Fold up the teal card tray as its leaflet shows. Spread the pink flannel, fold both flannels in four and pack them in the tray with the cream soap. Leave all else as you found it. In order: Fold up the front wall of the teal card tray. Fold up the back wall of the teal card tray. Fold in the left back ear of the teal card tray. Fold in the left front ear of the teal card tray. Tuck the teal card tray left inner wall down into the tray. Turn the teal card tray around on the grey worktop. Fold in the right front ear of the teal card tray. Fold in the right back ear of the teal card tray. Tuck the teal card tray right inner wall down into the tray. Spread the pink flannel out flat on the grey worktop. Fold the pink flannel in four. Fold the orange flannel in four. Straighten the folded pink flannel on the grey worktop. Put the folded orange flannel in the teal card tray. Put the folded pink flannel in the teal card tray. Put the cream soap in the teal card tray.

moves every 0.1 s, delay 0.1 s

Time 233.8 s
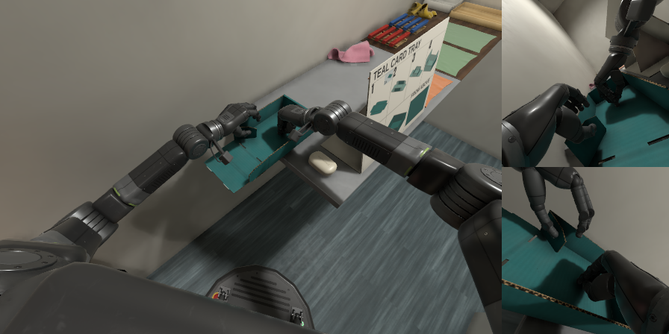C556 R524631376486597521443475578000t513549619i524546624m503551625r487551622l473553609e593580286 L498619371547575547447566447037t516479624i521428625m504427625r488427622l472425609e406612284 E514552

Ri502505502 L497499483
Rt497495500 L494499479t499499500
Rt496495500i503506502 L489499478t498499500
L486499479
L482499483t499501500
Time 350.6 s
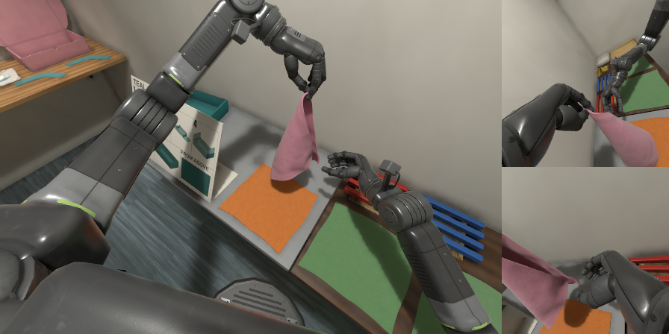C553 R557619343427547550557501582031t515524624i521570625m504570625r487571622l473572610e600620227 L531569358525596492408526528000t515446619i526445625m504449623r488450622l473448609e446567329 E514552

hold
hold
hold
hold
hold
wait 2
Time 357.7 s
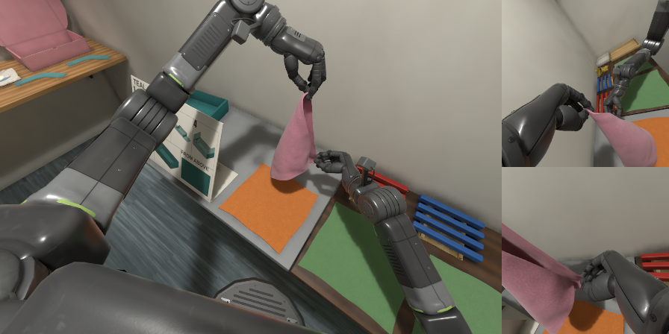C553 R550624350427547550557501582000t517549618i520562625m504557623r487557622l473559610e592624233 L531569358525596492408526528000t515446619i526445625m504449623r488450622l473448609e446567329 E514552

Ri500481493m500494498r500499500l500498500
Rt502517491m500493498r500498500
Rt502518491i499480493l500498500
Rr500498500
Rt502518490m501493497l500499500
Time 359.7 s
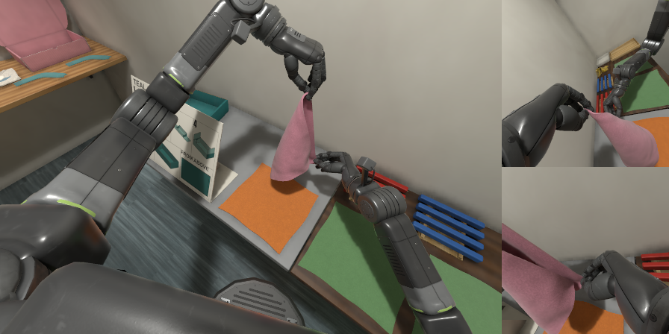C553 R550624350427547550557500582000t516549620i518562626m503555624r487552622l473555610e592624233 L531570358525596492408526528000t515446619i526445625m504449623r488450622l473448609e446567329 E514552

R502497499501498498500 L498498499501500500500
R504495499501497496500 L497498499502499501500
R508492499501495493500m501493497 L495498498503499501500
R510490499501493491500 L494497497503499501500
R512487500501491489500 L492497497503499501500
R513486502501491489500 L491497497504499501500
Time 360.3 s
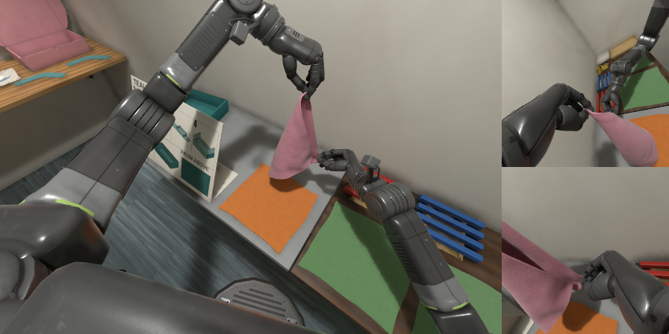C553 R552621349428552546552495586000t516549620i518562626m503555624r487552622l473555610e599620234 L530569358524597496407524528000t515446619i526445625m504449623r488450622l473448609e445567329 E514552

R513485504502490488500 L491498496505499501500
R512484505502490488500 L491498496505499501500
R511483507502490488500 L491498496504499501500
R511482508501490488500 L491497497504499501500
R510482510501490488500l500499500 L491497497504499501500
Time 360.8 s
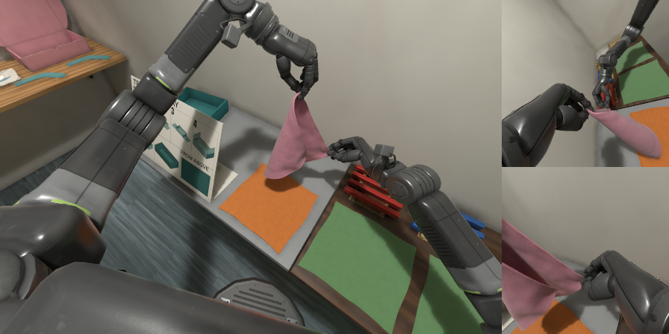C553 R559615351433565537535484592000t516549620i517562626m504555624r487552622l473555610e612608240 L526569357522597503406521527000t515446619i526445625m504449623r488450622l473448609e440568329 E514552

R509480511502491488500 L491497497505499501500
R507480513502491488500 L491497496505499501500e488497499
R505480514502490488500 L491497496505499501500
R504480516502490488500 L491497497504499501500
R503479517502490487500 L491498497504499501500
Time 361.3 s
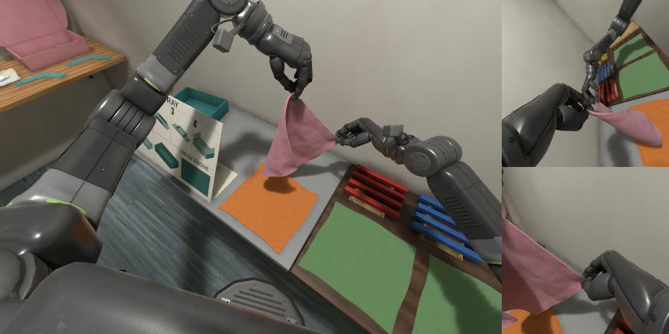C553 R564607357442577528516476596000t516549620i517562626m504555624r487552622l473554610e617597250 L522568356521597512405517527000t515446619i526445625m504449623r488450622l473448609e435567328 E514552

R501479517501491487500 L491497497504498501500
R499479517501491488500 L491497496505498501500
R497481518502490488500 L491500496505499501500
R496485519502490488500 L491504497504499501500
R495489520502490487500 L491509497504499501500
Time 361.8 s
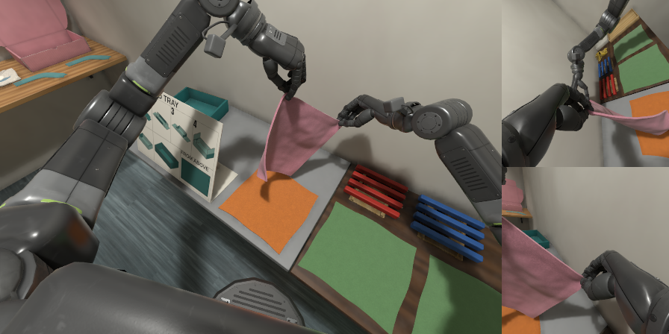C553 R565598366455587522494473596000t516549620i517562626m504555624r487552622l473554610e616588263 L518567355519596519404513526000t515446619i526445625m504449623r488450622l473448609e430567328 E514552

R493492520502491488500 L491511497505499501500
R491494520502491488500 L491513496505499501500
R490494520502491488500 L491513496505499502500
R488494519502491488500t503521489 L491513496504499501500
R487494519502491488500 L492513496504499501500
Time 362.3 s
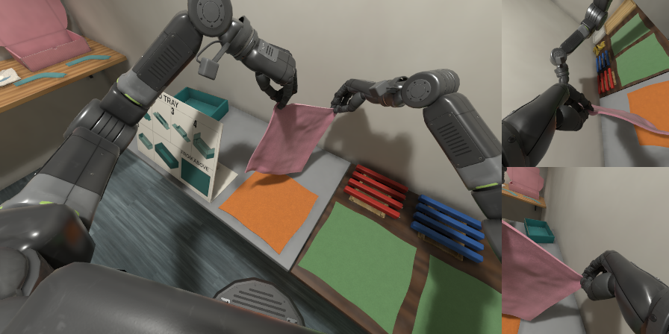C553 R562595376470594518473473592000t516549620i517562626m504555624r487552622l473554610e609581275 L514573354516595527404509525000t515446619i526445625m504449623r488450622l473448609e425571325 E514552

R485494519502491487500 L491514497504498501500
R484494519502490487500m501492496 L492514497505498501500
R483495519502490488500t503521488i503477491 L492513498505499501500
R483495520502491488500 L494513498504499501500
R482495520502491488500r500499500 L495513500504499502500
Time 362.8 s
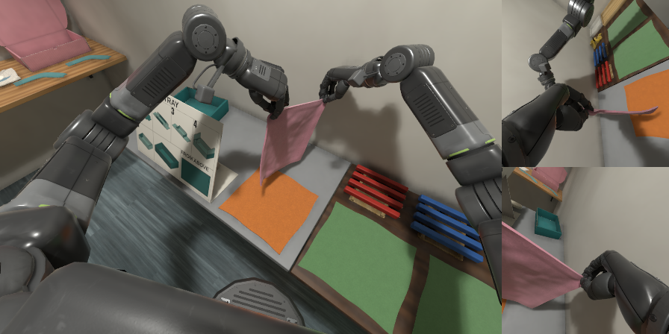C553 R555593386487598517453479585000t517549620i519562626m504555625r487552622l473554610e599573287 L511580354514593535403506523000t515446619i526445625m504449623r488450622l473448609e419575322 E514552

R481495521502491488500i497478491l500499500 L496514501504499501500
R480496520502491488500 L496514501505499501500
R480497519502491488500 L496514501505499501500
R481497516502491488500t503521488 L496512501505499501500t504483490
R482498514502492490500 L496511501504499501500
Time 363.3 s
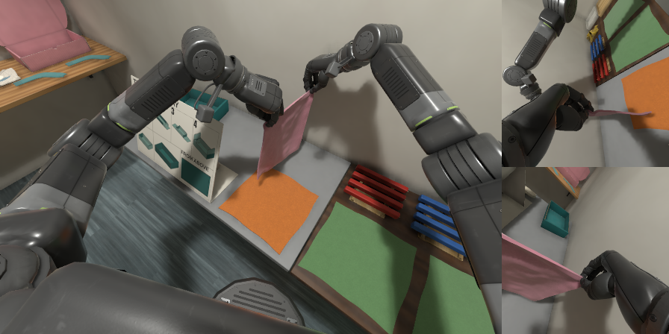C553 R547592396504598519437488576000t516549620i520560626m504554624r487551622l473553610e584564297 L508587355511590541402503521000t515446619i526445625m504449623r488450622l473448609e416578320 E514552

R486499510502494492500 L497508500503499501500
R490500507502495494500 L498506499
R496499503 L500502498m501506498
hold
R502499499 L501499498
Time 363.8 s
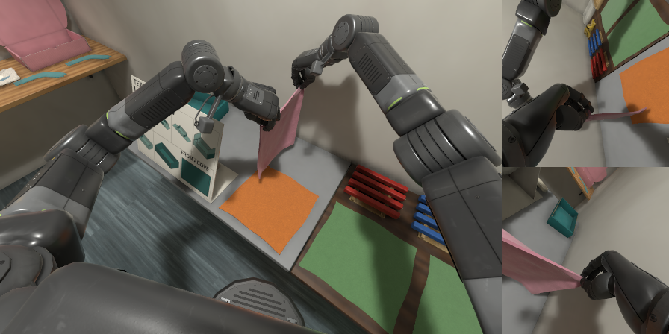C553 R540592401514597522428495569000t516549620i520560626m504554624r487551622l473553610e572559302 L507592356510589545402501520000t515445619i526445625m504448623r488450622l473448609e414580318 E514552

hold
Lr500501500
hold
hold
hold
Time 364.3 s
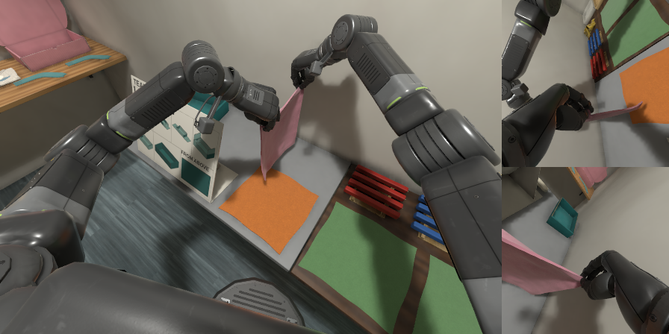C553 R540592401514596522428495569000t516549620i520560626m504554624r487551622l473553610e571558302 L507592356510588546402501520000t515445619i526445625m505448623r488450622l473448609e414580318 E514552

hold
hold
hold
hold
hold
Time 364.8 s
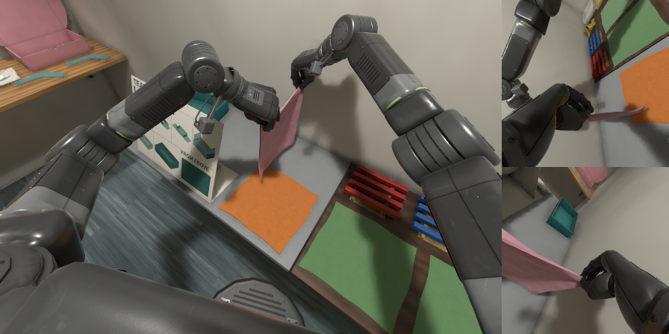C553 R540592401514596522428495569000t516549620i520560626m504554624r487551622l473553610e571559302 L507592356510588546402501520000t515445619i526445625m505448623r488450622l473448609e414580318 E514552

hold
hold
hold
hold
hold
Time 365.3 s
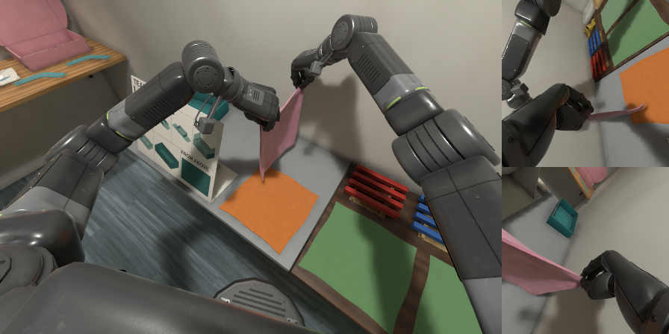C553 R540592401514596522428495569000t516549620i520560626m504554624r487551622l473553610e571559302 L507592356510588546402501520000t515445619i526445625m505448623r488450622l473448609e414580318 E514552

hold
hold
hold
hold
hold
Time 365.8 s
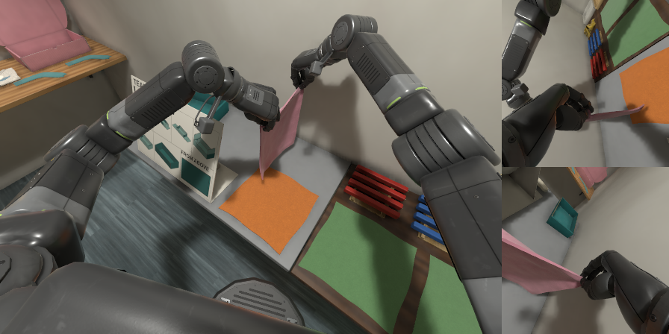C553 R540592401514596522428495569000t516549620i520560626m504554624r487551622l473553610e571559302 L507592356510588546402501520000t515445619i526445625m505448623r488450622l473448609e414580318 E514552

hold
hold
R498503501 L497503500
R495509503 L494509502
R494515503e489498503 L494515503
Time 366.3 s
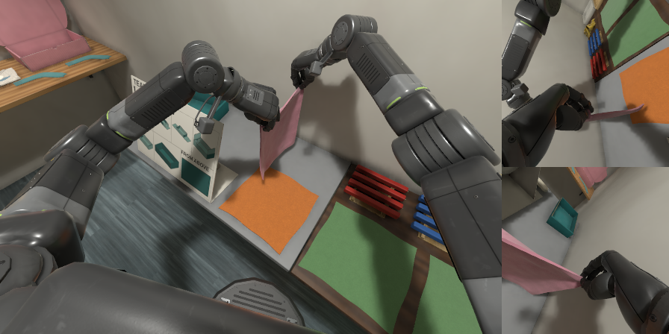C553 R540592402514596522428495569000t516549620i520560626m504554624r487551622l473553610e571559302 L507592356510588546402500520000t515445619i526445625m505448623r488450622l473448609e413580318 E514552

R498518501e496501502 L497518501
R507518495 L505519495
R515518489 L513519488
R521517485 L520516484
R522517483 L521515482
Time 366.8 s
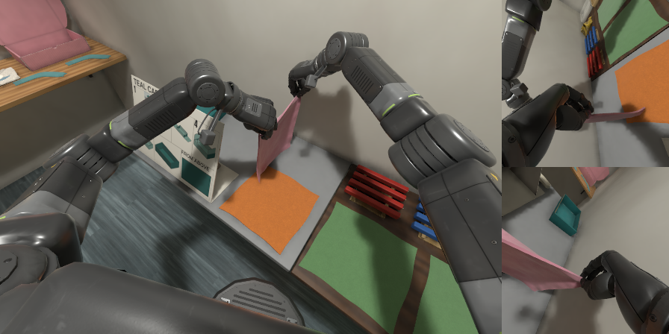C553 R541601401515596522428495569000t516549620i520560626m504554624r487551622l473553610e573562301 L507601356510589545402501520000t515445619i526445625m505449623r488450622l473448609e413584315 E514552

R521517483 L519515483
R519516484 L518516484
R518516485 L518516484
R519516485 L519515484
R519515485 L519516484
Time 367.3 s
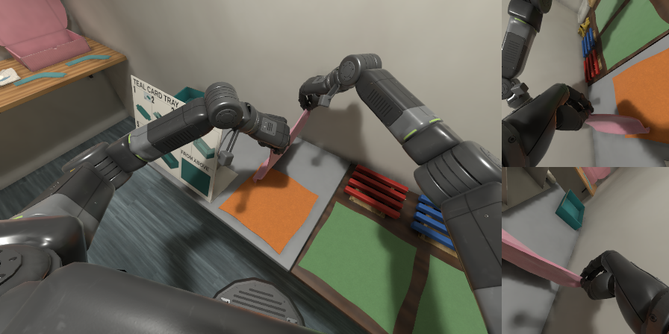C553 R549609395514596523428495569000t516549620i520560626m504554624r487551622l473553610e586570295 L516609349510589546402500520000t515445619i526445625m505449623r488450622l473448609e418590315 E514552

R519516485 L519516484500500500500
R519516486 L518516485
R518516486 L517516485
R518516486 L517517485
R518517486 L517517485
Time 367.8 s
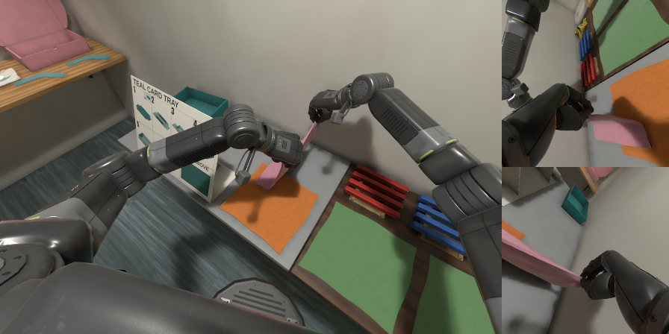C553 R558617388514596522428495569000t516549620i520560626m504554624r487551622l473553610e595576289 L525617343510588546402500520000t515445619i526444625m505449623r488450622l473448609e424596314 E514552

R518517486 L517517485
R517516486 L517517485
R518517486 L517517485
R517517486 L517518485
R517518486 L516517486
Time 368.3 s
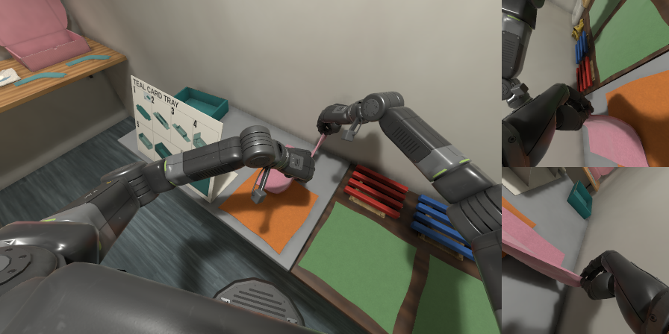C553 R566626382514596523428494569000t516549620i520560626m504554624r487551622l473553610e601581283 L533626337510588546402500520000t515445619i526444625m505449623r488450622l473448609e431601312 E514552

R516518486 L516518485
R516518487 L515518486
R516518487 L516519486
R515518488 L515519486
R515519487 L515520486
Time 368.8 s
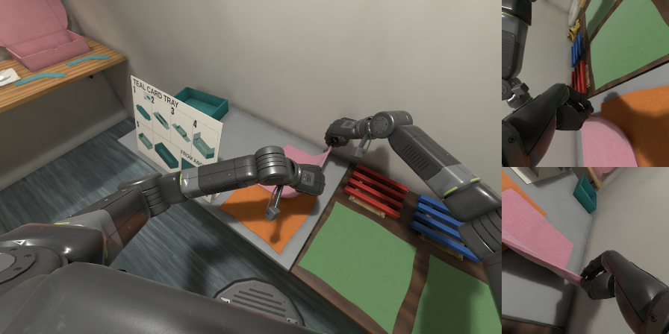C553 R574635376514596522428495569000t516549620i520560626m504554624r487551622l473553610e606586276 L541635331510588546402500520000t515445619i526444625m505449623r488450622l473448609e437607309 E514552

R515519488 L514519487
R515520488 L514521487
R514520489 L513520488
R513519489 L512520488
R511516490 L510516490
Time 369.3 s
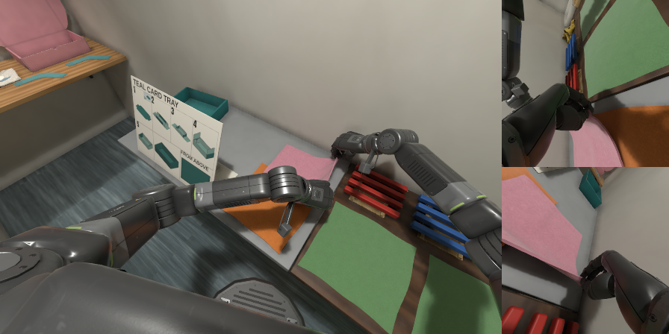C553 R581645371514596522428495569000t516549620i520560626m504554624r487551622l473553610e609590270 L548645326510588546402500520000t515445619i526444625m505449623r488450622l473448609e444612305 E514552

R508511493 L507512492
R504506496 L504507495
hold
L499500498
hold
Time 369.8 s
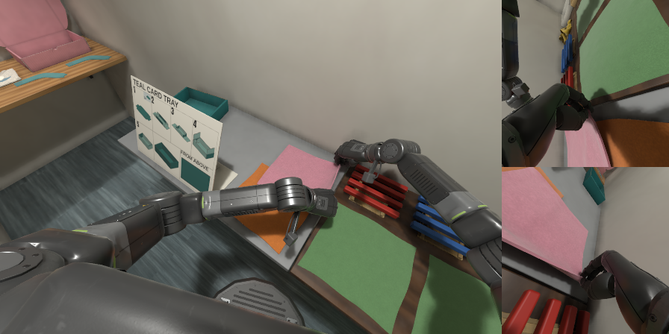C553 R585651368514596522428495569000t516549620i520560626m504554624r487551622l473553610e609592268 L551650323510588546402500520000t515445619i526444625m505449623r488450622l473448609e447614302 E514552

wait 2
Rt503518490i500481492m501494497r500501500l499501500 Lt503487492i494515493m500504498r500498500l499499500
Rt501503498i501490496m500500499r500506500l499506500 Lt501502500i495506497m500496500r499492501l499493501
Rt499486503i501501499m500508500r500511500l500508500 Lt500521505i496494499m500487501r500485500l499488500
Rt499480505i501505500m500510501r501509499l500510500 Lt500528506i498489500m500486502r500488500l500485500
Rt498478505i500505500m500510501r500509500 Lt501533507i498488500r501491499
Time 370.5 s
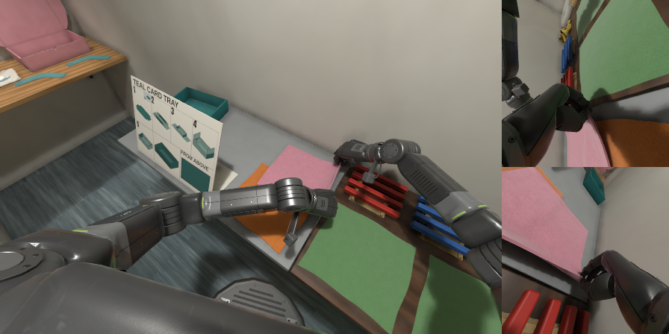C553 R585651368514596522428495569001t516544621i521560625m504559624r487559622l473559610e609592268 L551651323510588546402500520000t514447618i523442625m504445622r487440622l472439610e447614302 E514552

Rt499487502m500505501l500506500 Lt502527504i497491500m500492502r500494500l501493500
Rt500496500i500501500m500501500 L499499500t501508501i498497500
Rt500501500 Lt500498500i499501500m500499500
R498497499t500502500 L500496499t499496500i500501501m500499500r500499500
R499494499 L501491498t499497500i500501500r500499500
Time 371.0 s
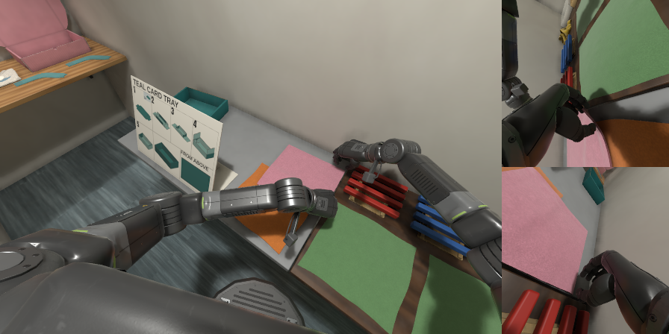C553 R585651369514596522428494569022t515528625i521565626m504565625r487565622l473567610e609592268 L551651323510588546402500520029t515476625i521431625m504433625r487432622l473430609e447614302 E514552

R499489499 L502484496t500501500i500499500m500497500r500498500l500498500
R499485499 L502478495t500501500m500497500
R498482498 L501476495500497500500m500496500r500498500l500498500
R498481497 L498477497499492500500
R498481497499501500500t500499500i500501500r500501500l500501500 L493480499498487499500t500501500i500500499m500497500r500499500l500499500
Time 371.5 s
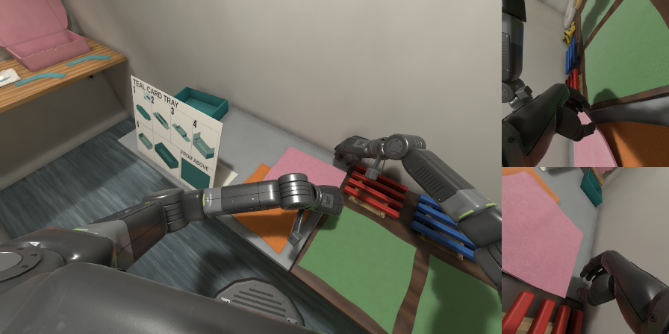C553 R585645368514596522428494569021t515529625i521565626m504565625r487565622l473567610e611590267 L552642321508588546402500518032t515476625i521430626m504430625r487430622l473428609e448613303 E514552

R497481497499502500500 L488481501497484499500r500499500
R497480496499504500500t500498500i500502500m500502500r500502500l500503500 L482482504496482500500i500499500m500498500l500499500
R497479493498505501500e509489496 L478482506496481500500
R497478490498506502500t500497500i500502500m500503500r500503500l500503500 L475484508496481500500t500501500r500499500
R497478488498506502500i500502500r500502500 L473485509496481500500i501499500
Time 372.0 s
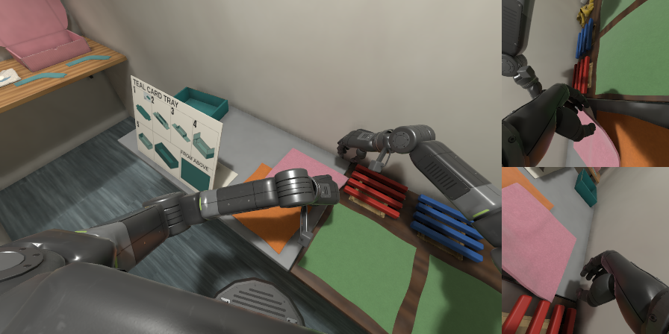C553 R584636366514597519432495573025t515527625i521567626m504567625r487567622l473569610e614587266 L545634323497591541401501490034t515477625i521429625m504427625r487429622l473427609e449615301 E514552

R497478486498506502500t500497500i500503500m500503500r500503500l500503500 L472486511497481500500t500501500l500499500
R497480485498506501500 L473489511497481499500i500499500
R496481484498506501500t500497500i500503500m500503500r500503500l500503500 L475492513497481499500t500501500m500501500
R496484483498506501500 L477495514496481499500
R495486483498507502500i500502500m500502500 L479497514496482499500
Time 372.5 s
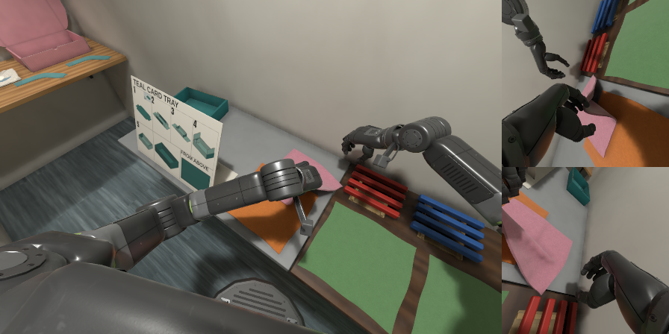C553 R583627359514598515440496580032t515523625i521571626m504571625r487571622l473573610e619583262 L532629329486594533409501459036t515478625i521428625m504427625r487428622l473426609e446616300 E514552

R495489482497508503500 L480498513497481498500m500501500e496501499
R493492481497509503500 L480498513498481498500
R491494479497511503500 L481498513498481497500
R489495476497512503500 L481499513498482497500
R488495473497512504500 L481500514498481497500
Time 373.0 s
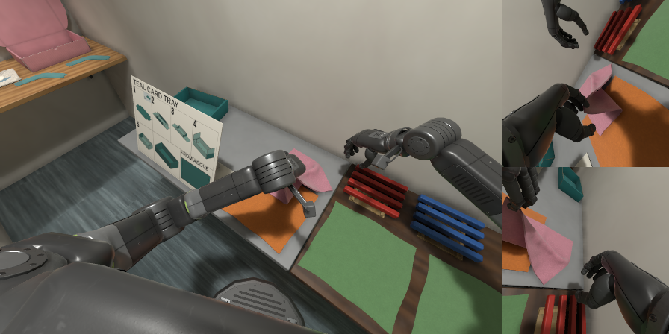C553 R580623350511599509453497588035t514522625i521572626m504572625r487572622l473574610e623582257 L523628335482596522427502432036t515478625i521428625m504427625r487428622l473426609e444617299 E514552

R487496472497512504500 L480499514498481497500
R486496472497512504500 L481499514498481497500
R485496472497513504500 L481498514498481497500
R484497473497513504500 L480499514498481497500
R483499475498512503500 L480499514498481497500
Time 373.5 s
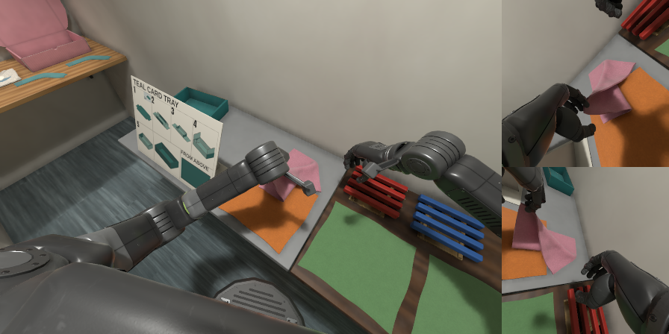C553 R574621336505600503473499596035t515522625i521572626m504572625r487572622l473574610e625582250 L514629342481597513452502412036t515478625i521428625m504427625r487428622l473426609e444619297 E514552

R482500478498512502500 L480499514498481497500
R481500480499513502500e497505501 L482499513498483498500
R480501482499513502500 L486499510498487498500
R478503483500513501500 L491499506499491499500m501501500
R477504483499512501500 L495499502
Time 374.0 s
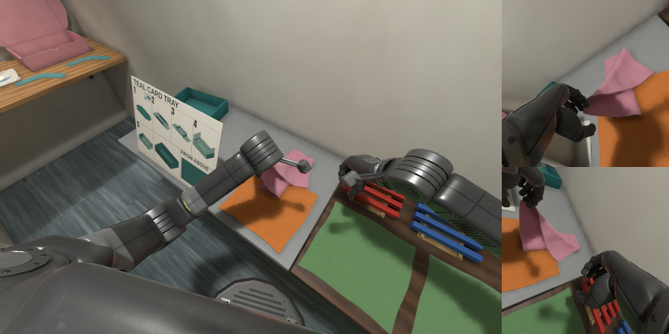C553 R565622326501600500494500600035t514522625i521572626m504572625r487572622l473574610e625585249 L506629348483598504477500403036t515478625i521428625m504427625r487428622l473426609e444619296 E514552

R478504486499511501500
R482503489500509501500
R488502493500506500500
R494500496500503500500 Lm500501499
hold
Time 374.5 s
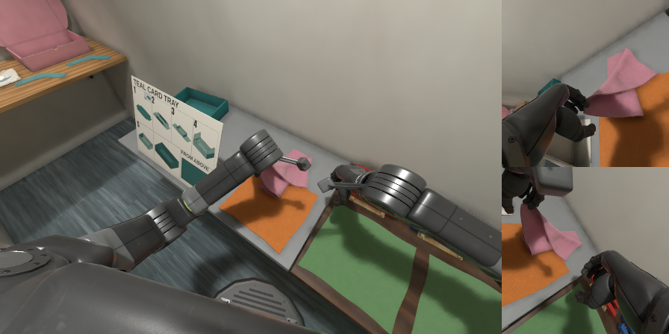C553 R557624321500600500510500600035t515522625i521572626m504572625r487572622l473574610e620592253 L505629348483598504480500402035t515478625i521428625m505428625r487428622l473426609e445619296 E514552

R499499500 Lm499501499
Lm499501500
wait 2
Lm501500500
R498501503500499499500
R496505510500496499500 Lm500499500
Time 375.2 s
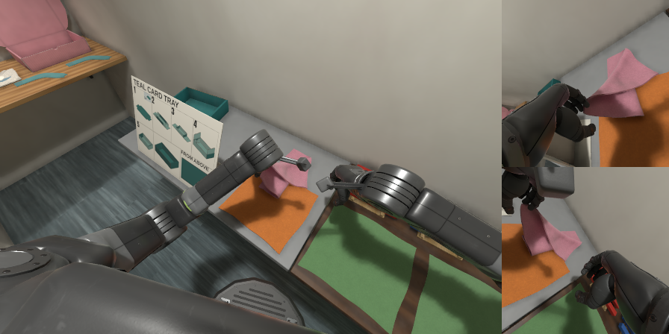C553 R557624321500600500510500599035t515522625i521572626m504572625r487572622l473574610e619592253 L505629348483598504480500402035t515478625i521428625m504428625r487428622l473426609e445619296 E514552

R492510520499491497500t500499500r500501500l500501500
R490515529499488496500 L499499500
R489518532499485495500t501498500i500501500m500501500l500502500
R489520532500485495500
R489520528500484495500i500501500m500501500r500501500 Li500501500
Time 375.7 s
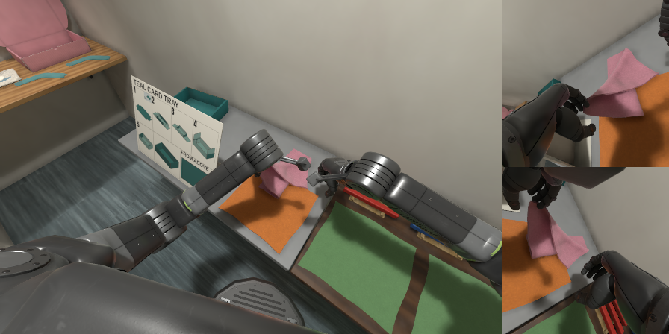C553 R554630333506600499492502600036t515521625i521572626m504573625r487573622l473575610e615593259 L505629348483598504480500402036t515478625i521428625m504428625r487428622l473426609e445619296 E514552

R490520525500484495500t500499500
R492521521500485495500
R494522518500489496500
R494522516500491497500e491502510
R495522514501492497500e491502509
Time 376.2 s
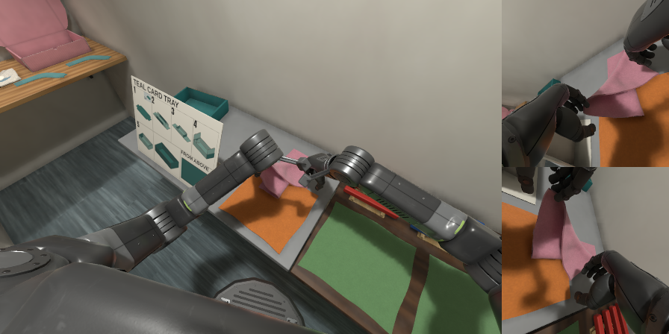C553 R550641344514599500470504595038t515520625i521573626m504573625r487574622l473576610e609594266 L505629348483598504480500402035t515478625i521428625m504428625r487428622l473426609e445619296 E514552

R496520511501493497500
R497516506501495497500
R498510503
hold
R499500499500499500500
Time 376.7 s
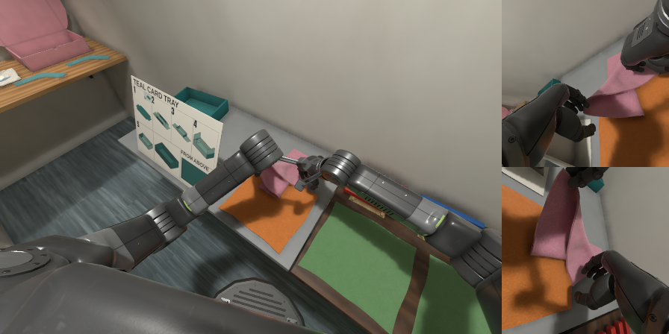C553 R549650349518598502462505592038t515520625i521573626m504573625r487574622l473576610e605596269 L505629348483598504480500402035t515478625i521428625m504428625r487428622l473426609e445619296 E514552

Li499500500
R499498499500500500500
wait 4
Li501500500
R500500499 Lm501500501
R500506499
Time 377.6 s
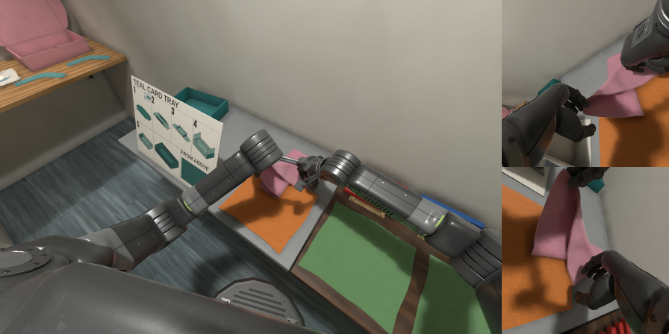C553 R549650348518598502461505592038t515520625i521573626m504573625r487574622l473576610e605596269 L505629348483598504480500402035t515478625i521428625m504428625r487428622l473426609e445619296 E514552

R500513499
R500516499
R500514499 Lm499501500
R500511498 Lm499501499
R500508499
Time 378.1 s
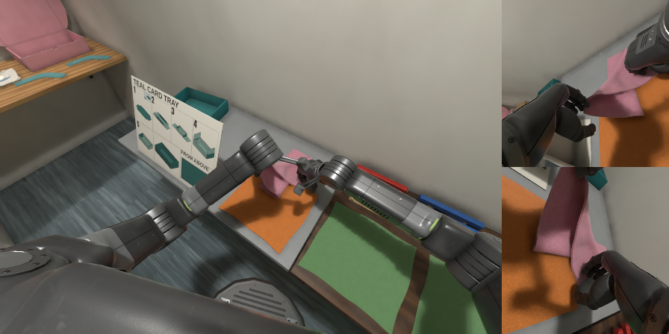C553 R549655348518598502461505592038t515520625i521573626m504573625r487574622l473576610e604598268 L505629348483598504480500402035t515478625i521428625m504428626r487428622l473426609e445619296 E514552

hold
Rt500502500i500498500m500498500r500498500l500499500
R500501499t500506499i500498500m500499500r500493500l500493500
R500501500t500503500m500498500r500497500l499500500
R500501500t500503500r500495500l500496500
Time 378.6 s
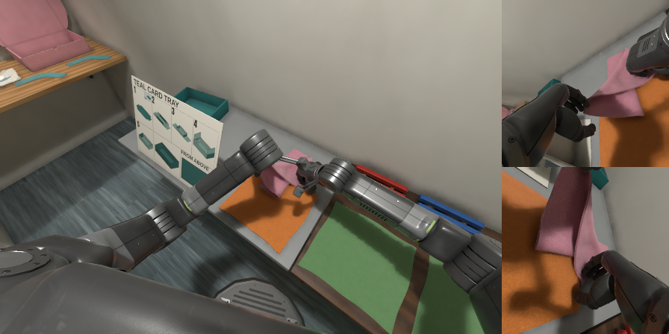C553 R549657349518598502461505592036t515521625i521572625m504572625r487573622l473575610e604599268 L505629348483598504480500402035t515478625i521428625m504428625r487428622l473426609e445619296 E514552

R500501501t500508498i500495499m500497499r500497500l500496500
Rt500504500i500496500m500495500l500496500
R500501501t500503500i500499500m500499500r500498500l500496500
Rt500507499i500496500m500498500r500498500
R499500501t500501500i500497500m500497500r500496500l500495500
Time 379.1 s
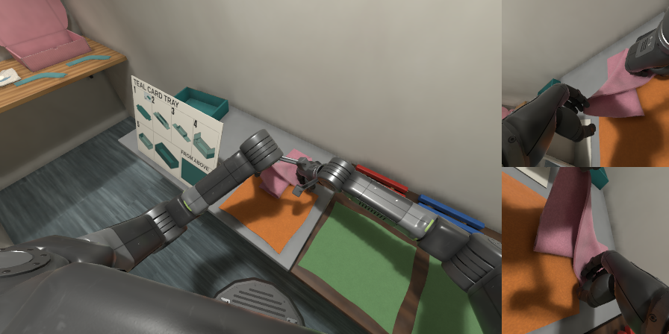C553 R549657349518598502461505592024t515529624i521568625m504568625r487567622l473569610e603599269 L505629348483598504480500402035t515478625i521428625m504428625r487428622l473426609e445619296 E514552

Rt500502500m500495500
R499500501t500500501i500497500r500495500l500495499
Rt500502501i500497501m500495500
R499500501m500495500r500495500l500496500
Rt500504500i500496500m500495500
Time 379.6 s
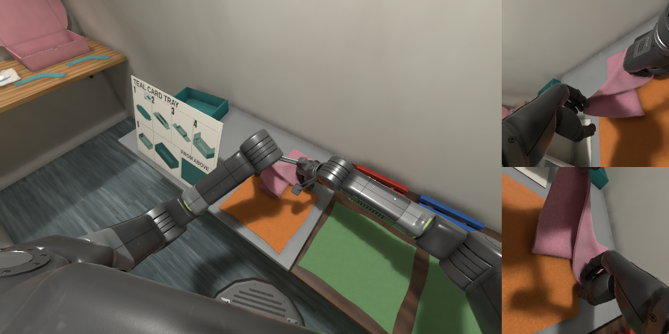C553 R548657350518598502461505592017t515532624i521563625m504563625r487561622l473562609e602599269 L505629348483598504480500402035t515478625i521428625m504428625r487428622l473426609e445619296 E514552

R500500501t500505500i500494500m500495500r500495500l500496500
R500500501t500505500i500494500m500495500r500494500l500495500
Rt500505500i500494500m500495500r500494500l500495500
Rt500505500i500494500m500495500r500494500l500495500
R500500499t500505500i500494500m500495500r500494500l500495500
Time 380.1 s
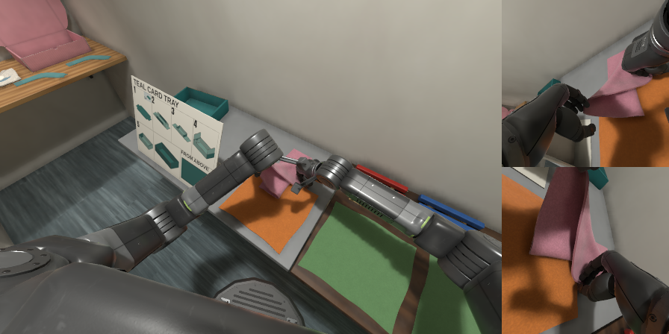C553 R548657351518598502461505592003t515538625i521557626m504555625r487553622l472556609e602599270 L505629348483598504480500402035t515478625i521428625m504428625r487428622l473426609e445619296 E514552

Rt500506500i500493499m500495500l500495500
Rt500507500i500492498m500495500l500496500
Rt500507499m500496500
Rt501510496i499491497m500498499
Rt502521493i498487495m501494497
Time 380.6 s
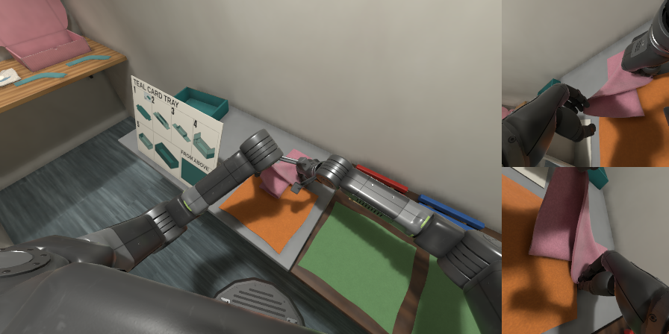C553 R548657351518598502461505592000t515541626i522552626m504549626r487547622l472550609e602599270 L505629348483598504480500402035t515478625i521428625m504428625r487428622l473426609e445619296 E514552

R500498499t503527489i498483493m501493496 L500498499
R500495499 L500495499501502500500
R500490500 L501492499501503499500
R501485501 L501489499502504499500
R501482502 L501488499502505499500
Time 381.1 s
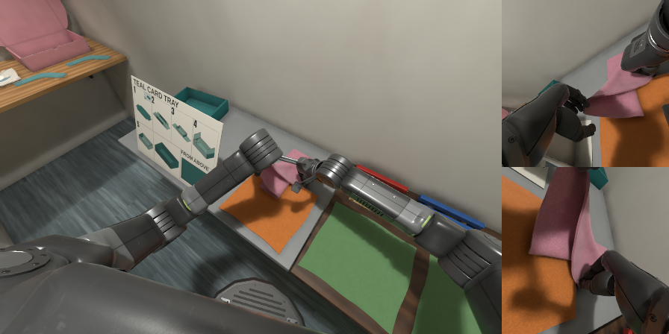C553 R548656351518598502461505592000t513544625i518550625m504549626r487547622l472549609e602598270 L506627348483598505478501403035t515478625i521428625m504428625r487428622l473426609e445619296 E514552

R502481504i502485494 L500488499502506499500
R503480505500499500500 L500488499502505499500m500499500
R504480506501497500500 L500487500502505499500
R505479508502496501500 L501487500502505500500
R506479511502495501500t503500499i504500500m500502499r500504500l500504500 L501487500502505499500
